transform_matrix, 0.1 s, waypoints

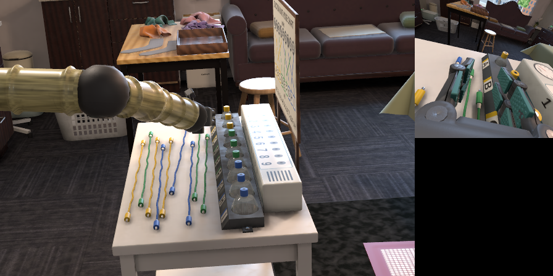R 926 68 876, 42 85 -32, 90 -44 0, 44. Base. Camera 303 -1841 1515, 30 90 -33, 94 -33 -6
matrix: 0.143 0.896 0.420 0.926 0.287 -0.444 0.849 0.068 0.947 -0.001 -0.320 0.876; gripper: 0.044
base: 0.000 0.000 0.000

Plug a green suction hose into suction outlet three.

matrix: 0.137 0.902 0.410 0.930 0.295 -0.432 0.852 0.066 0.946 0.004 -0.325 0.861; gripper: 0.018
base: 0.000 0.000 0.001
